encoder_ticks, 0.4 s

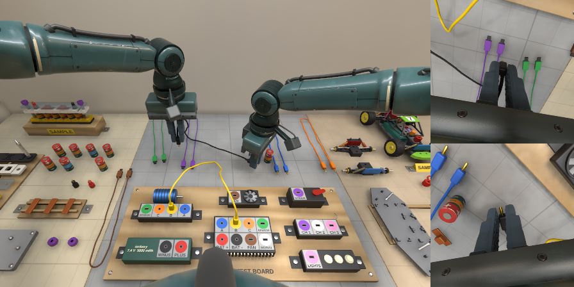R joints 97 24 -115 84 98 -67 3, 513 -113 848, 2 1 -100, -82 58 -1, 11. L joints 106 20 -116 78 110 -74 52, 533 99 925, 0 0 -100, 0 100 0, 10. Torso joints 361. Base. Head 0 43. Camera 112 0 1294, 73 0 -68, 0 -100 0
3152,2323,736,3007,3167,1281,2077,11,3255,2272,726,2935,3298,1212,2640,10,361,0,0,2048,2048,2538

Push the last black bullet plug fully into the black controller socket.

3210,2403,758,3167,3100,1384,2227,0,3320,2359,712,3208,3261,1252,2811,0,361,0,0,2048,2048,2538
